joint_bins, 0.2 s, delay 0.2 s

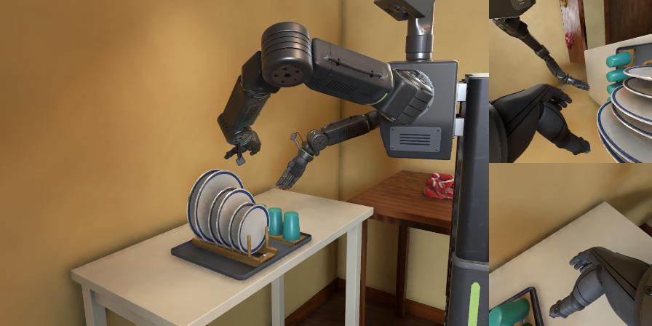R joints 25 68 -49 101 55 -38 120, 524 -313 931, 38 74 -56, 44 -67 -59, 75, tips 13 -4 104, 18 84 105, 4 83 105, -10 84 102, -24 84 88. L joints 123 48 -146 110 25 27 -4, 511 102 1120, 67 -48 -56, 56 83 -4, 70, tips 12 2 104, 18 -80 105, 3 -80 105, -10 -81 102, -23 -82 89. Torso joints 830. Base. Camera 12 1254 1386, 38 -90 -23, -92 -38 -3

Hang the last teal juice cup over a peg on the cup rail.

128 128 128 128 128 128 128 239 128 128 128 128 128 128 128 128 128 128 128 128 128 128 128 127 129 129 128 126 128 130 221 128 128 128 128 128 128 128 128 128 128 128 128 128 128 128 128 128 128 128
